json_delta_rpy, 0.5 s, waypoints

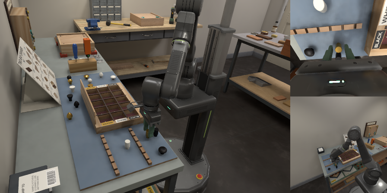R 421 273 45, 0 0 -100, -2 -100 0, 38. Base. Camera 781 896 660, -40 -75 -52, -90 44 6

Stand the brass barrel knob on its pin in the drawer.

{"arm": {"position": {"x": 0.2, "y": -0.2, "z": -0.3}, "grip": 0.00}, "base": {"forward": 0.0, "left": 0.2, "turn_left": 0.0}}
